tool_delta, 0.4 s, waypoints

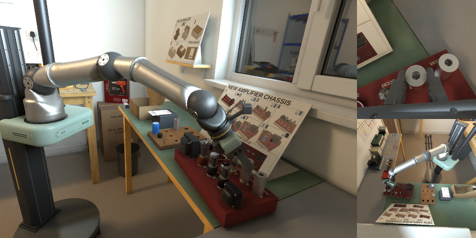R 216 296 500, 66 75 2, 2 0 -100, 29. Base. Camera 411, 2 33 94, 100 -6 0

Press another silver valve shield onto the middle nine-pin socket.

R499499502500500500471 B500500500
